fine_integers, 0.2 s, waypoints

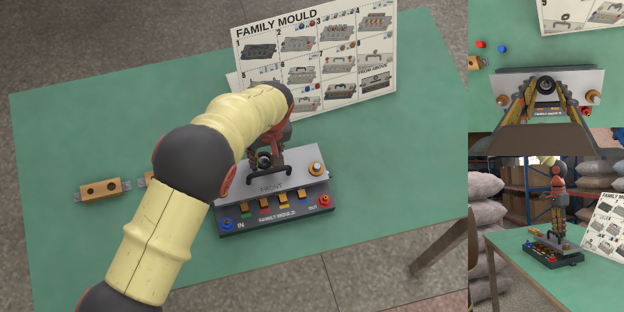R 344 -542 107, 2 -1 -100, -34 -94 0, 42. Base. Camera -99 -149 1433, 33 -23 -91, -56 -83 1
34379,-54236,10734,30919,-5366,294,4157,0,0,0

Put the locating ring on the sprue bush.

34222,-54486,10374,30926,-5372,309,3197,43,-63,-1
